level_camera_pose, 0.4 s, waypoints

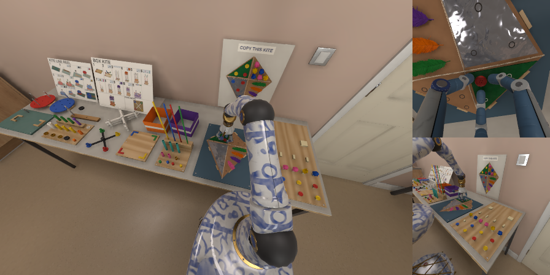R 128 746 549, 0 100 0, -56 0 83, 31, tips 0 -24 147, 20 12 146, -21 11 147. Base. Camera 1519, 0 80 60, 100 0 0
R532686387500600500444500583031t500500500i500500500m500500500 B500500500

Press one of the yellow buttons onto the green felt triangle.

R537685388500600500444500583032i501500500
